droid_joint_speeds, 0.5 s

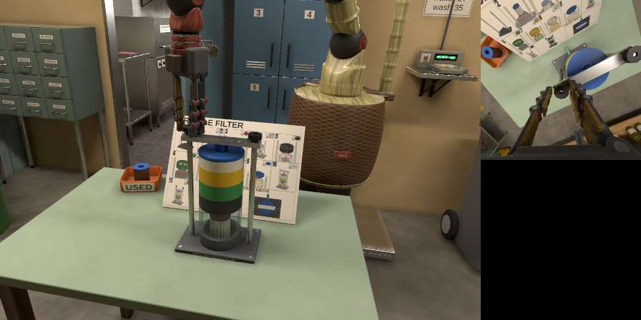R joints 41 36 20 62 0 62 -8, 578 -484 328, -1 0 -100, 56 83 0, 40. Torso joints 305. Camera 1337 -331 572, -92 -3 -40, -5 100 4

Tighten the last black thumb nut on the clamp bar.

[0.00, 0.00, 0.00, 0.00, 0.00, 0.00, -1.95, 0.70, 0.000]
